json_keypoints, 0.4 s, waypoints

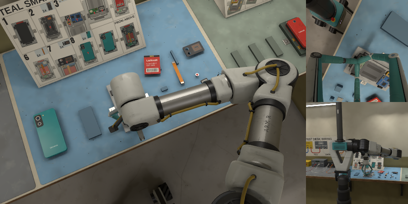R 413 -138 3, 0 1 -100, 100 -2 0, 0, tips 0 -5 167, 6 3 168, -5 3 168. Base. Camera 115 -80 993, 33 -14 -93, -42 -91 -1
{"arm": {"points": [412.9, -139.7, 123.5, 403.2, -138.1, 3.5, 423.2, -138.4, 3.5], "thumb": [0.0, -4.6, 167.4], "index": [5.6, 3.3, 167.7], "middle": [-5.4, 3.4, 168.0]}, "base": [0.0, 0.0, 0.000]}

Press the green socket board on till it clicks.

{"arm": {"points": [422.7, -139.8, 123.3, 412.8, -138.2, 3.3, 433.4, -138.5, 3.3], "thumb": [0.0, -1.3, 165.3], "index": [1.8, 1.6, 166.1], "middle": [-1.3, 0.4, 165.6]}, "base": [0.0, -0.4, 0.000]}
